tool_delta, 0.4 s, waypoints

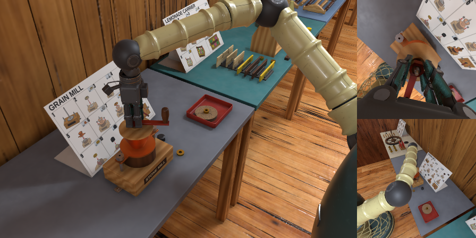R -141 664 812, 0 100 0, 4 0 100, 30. Base. Camera 903, 0 63 77, 100 0 0

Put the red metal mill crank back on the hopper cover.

R500500504500500500522
